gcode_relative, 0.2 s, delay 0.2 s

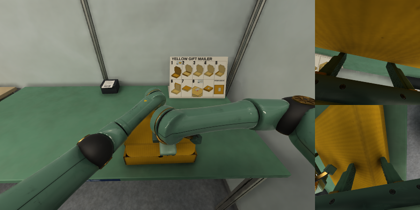R 460 -29 125, 40 0 -91, -91 -4 -40, 55. L 729 14 71, 62 2 -79, -3 100 0, 88. Base. Head 0 38. Camera 176 0 528, 79 0 -61, 0 -100 0

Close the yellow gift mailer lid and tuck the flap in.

T1 G91 G1 X1.2 Y0.0 Z-0.6 A0.2 B-2.4 C0.0 S49.6
